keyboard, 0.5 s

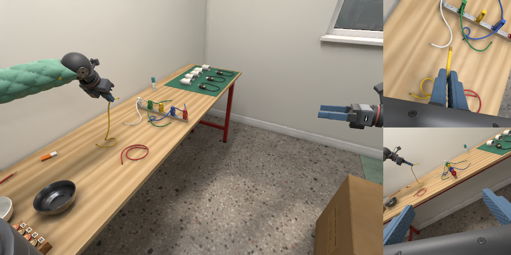R 453 340 577, -82 20 54, 58 24 78, 110. L -351 380 752, 15 84 52, 97 -1 -26, 5. Camera 1405, 0 58 82, 100 0 0

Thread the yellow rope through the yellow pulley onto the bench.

L> d13 r111 w36 i3 e3 l1 x5
